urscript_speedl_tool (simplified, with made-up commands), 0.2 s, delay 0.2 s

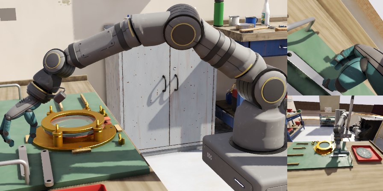R -310 398 953, -2 100 0, -96 -2 -29, 32, tips 12 17 104, 18 61 105, 4 62 105. Base. Camera 476, 0 29 96, 100 1 0

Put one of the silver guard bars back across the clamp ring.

speedl(in_tool([0.000, -0.006, 0.073, 0.00, 0.00, -0.06]), a=5)
rq_move(155)
set_thumb([0.000, 0.000, 0.000])
set_index([0.000, 0.000, 0.000])
set_middle([0.000, 0.000, 0.000])
set_base([0.000, 0.000, 0.00])
